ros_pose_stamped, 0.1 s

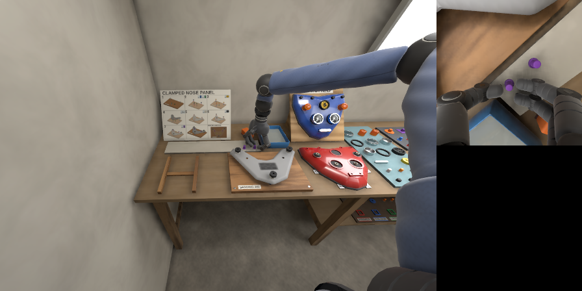R 784 -348 19, 0 0 -100, 81 58 0, 20, tips 0 -22 159, 15 20 160, -15 20 160. Base. Camera 141 -21 598, 76 -13 -64, -17 -99 0
pose: {position: {x: 0.7839, y: -0.3483, z: 0.0192}, orientation: {x: -0.456, y: -0.890, z: -0.002, w: 0.001}}
gripper: {position: 0.0197}
thumb: {thumb_x: 0.0000, thumb_y: -0.0221, thumb_z: 0.1587}
index: {index_x: 0.0152, index_y: 0.0204, index_z: 0.1597}
middle: {middle_x: -0.0152, middle_y: 0.0200, middle_z: 0.1597}
base: {forward: 0.0000, left: 0.0000, turn_left: 0.000}

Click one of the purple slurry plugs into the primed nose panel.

pose: {position: {x: 0.7840, y: -0.3482, z: 0.0194}, orientation: {x: -0.456, y: -0.890, z: -0.001, w: 0.001}}
gripper: {position: 0.0100}
thumb: {thumb_x: 0.0000, thumb_y: -0.0160, thumb_z: 0.1587}
index: {index_x: 0.0152, index_y: 0.0153, index_z: 0.1597}
middle: {middle_x: -0.0152, middle_y: 0.0160, middle_z: 0.1597}
